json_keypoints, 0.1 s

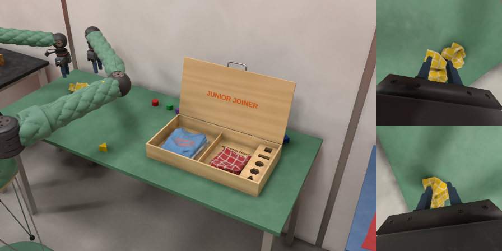R 902 78 202, 0 0 -100, -98 -22 0, 36. L 849 298 139, 0 0 -100, 92 40 0, 36. Base. Camera -533 -1412 1172, 70 43 -56, 52 -85 0
{"right": {"points": [901.2, 78.4, 322.5, 929.1, 84.6, 202.6, 874.2, 72.2, 202.4]}, "left": {"points": [848.3, 297.7, 259.1, 874.4, 308.9, 139.2, 823.1, 286.4, 139.0]}, "base": [0.0, 0.0, 0.000]}

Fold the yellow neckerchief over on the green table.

{"right": {"points": [903.5, 69.1, 322.7, 930.8, 76.8, 202.7, 876.8, 61.1, 202.6]}, "left": {"points": [849.3, 281.1, 241.1, 873.5, 295.5, 121.2, 825.6, 266.4, 121.1]}}
